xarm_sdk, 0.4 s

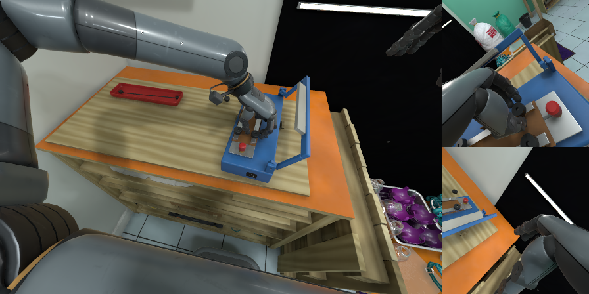R 522 -303 321, 0 0 -100, 97 26 0, 96, tips 17 -13 122, 29 106 123, 6 107 125, -18 107 121. L 473 -20 112, 0 1 -100, 5 100 1, 27, tips 16 -25 123, 25 -69 124, 6 -68 125, -13 -40 65. Base. Camera 123 15 481, 59 12 -80, 19 -98 0
right.set_servo_cartesian([522.2, -302.6, 320.6, -179.8, 0.2, 105.0])
right.set_gripper_position(850)
right.move_thumb(16.9, -12.8, 121.9)
right.move_index(29.1, 106.0, 123.5)
right.move_middle(5.6, 107.0, 124.6)
right.move_ring(-18.0, 106.9, 121.1)
left.set_servo_cartesian([473.1, -19.7, 111.6, 179.5, 0.1, 177.2])
left.set_gripper_position(236)
left.move_thumb(16.5, -25.3, 123.2)
left.move_index(25.5, -68.6, 124.5)
left.move_middle(5.6, -68.4, 125.0)
left.move_ring(-13.2, -40.4, 64.5)
base.move(0.0, 0.0, 0.0)

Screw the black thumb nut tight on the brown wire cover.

right.set_servo_cartesian([522.3, -303.1, 320.2, -179.8, 0.2, 105.0])
right.move_thumb(16.8, -12.7, 121.9)
right.move_index(29.1, 105.9, 123.5)
right.move_ring(-18.0, 106.8, 121.1)
left.set_servo_cartesian([471.4, -21.3, 111.6, 179.8, 0.0, 204.0])
left.set_gripper_position(233)
left.move_thumb(16.6, -24.9, 123.2)
left.move_index(25.4, -68.8, 124.5)
left.move_middle(5.6, -68.5, 124.9)
left.move_ring(-13.2, -40.4, 66.1)
